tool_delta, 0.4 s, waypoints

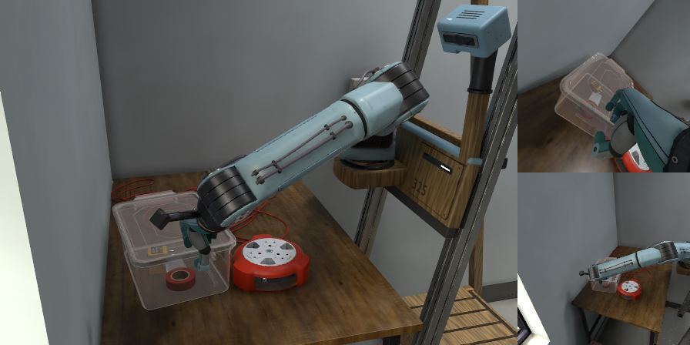R -126 508 841, -7 99 15, -42 -16 89, 28, tips 16 17 107, 16 77 107, 6 44 75, -10 40 66, -22 39 59. Camera 1367, 0 37 93, 100 0 0

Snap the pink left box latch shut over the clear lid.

R500499501500500500487t500511499i502489498m500500498r500500498l500500500
